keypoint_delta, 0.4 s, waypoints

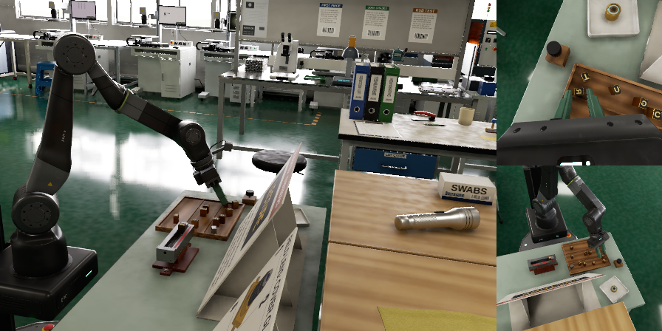R -47 540 1296, 46 88 11, 21 1 -98, 26. Camera 577, 2 32 95, 100 -6 0

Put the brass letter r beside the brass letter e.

R500500501503501485497501513
